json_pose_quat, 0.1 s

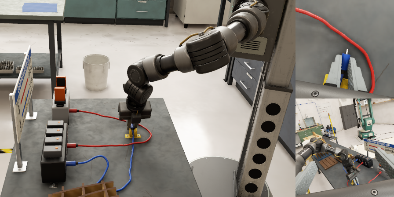R 331 81 531, 24 97 -7, 97 -24 3, 110. L 435 458 18, 13 -33 -93, -92 -39 1, 13. Camera 209 1582 766, 13 -87 -48, -98 -19 8
{"right": {"position": [0.331, 0.081, 0.531], "rotation": [0.412, -0.572, -0.457, -0.543], "gripper": 0.110}, "left": {"position": [0.435, 0.458, 0.018], "rotation": [0.104, 0.821, -0.541, 0.150], "gripper": 0.013}}

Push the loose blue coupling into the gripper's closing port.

{"right": {"position": [0.331, 0.080, 0.531]}, "left": {"position": [0.441, 0.445, 0.025], "rotation": [0.108, 0.824, -0.533, 0.161], "gripper": 0.000}}
